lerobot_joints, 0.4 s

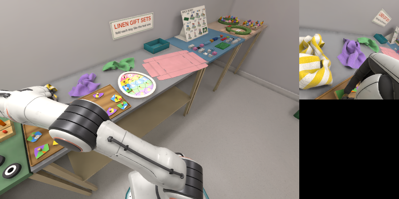R joints -57 45 52 -74 106 65, 571 506 63, 6 -4 -100, 78 -62 7, 0, tips 21 51 176, 23 80 178, 9 62 96, -14 57 86, -30 57 78. Torso joints 357. Base. Camera 17 134 583, 64 -21 -74, -31 -95 0
{"j1.pos": -56.8, "j2.pos": 45.3, "j3.pos": 51.9, "j4.pos": -74.3, "j5.pos": 106.0, "j6.pos": 65.3, "grip.pos": 0, "thumb_x.pos": 21.3, "thumb_y.pos": 51.5, "thumb_z.pos": 176.0, "index_x.pos": 23.3, "index_y.pos": 79.7, "index_z.pos": 177.8, "middle_x.pos": 9.1, "middle_y.pos": 62.3, "middle_z.pos": 96.3, "ring_x.pos": -13.9, "ring_y.pos": 57.3, "ring_z.pos": 86.0, "little_x.pos": -29.7, "little_y.pos": 57.3, "little_z.pos": 77.8, "t1.pos": 357.3, "forward.pos": 0.0, "left.pos": 0.0, "turn_left.pos": 0.0}

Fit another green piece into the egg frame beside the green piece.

{"j1.pos": -52.9, "j2.pos": 31.5, "j3.pos": 70.9, "j4.pos": -70.0, "j5.pos": 94.0, "j6.pos": 68.1, "grip.pos": 0, "thumb_x.pos": 22.3, "thumb_y.pos": 60.4, "thumb_z.pos": 173.3, "index_x.pos": 24.5, "index_y.pos": 71.3, "index_z.pos": 174.9, "middle_x.pos": 9.1, "middle_y.pos": 62.4, "middle_z.pos": 91.0, "ring_x.pos": -14.2, "ring_y.pos": 58.7, "ring_z.pos": 80.8, "little_x.pos": -30.1, "little_y.pos": 58.7, "little_z.pos": 73.7, "t1.pos": 357.3, "forward.pos": 0.0, "left.pos": 0.0, "turn_left.pos": 0.0}
